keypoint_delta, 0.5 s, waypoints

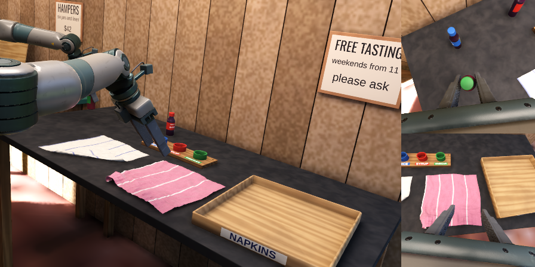R -81 331 956, 44 82 37, 64 0 -77, 72. L -443 381 1655, 35 91 24, 56 0 -83, 36. Base. Camera 501, 3 28 96, 99 -12 0

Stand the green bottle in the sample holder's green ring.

R500500500500500500500500500 L500500499496499510506499494 B595386567
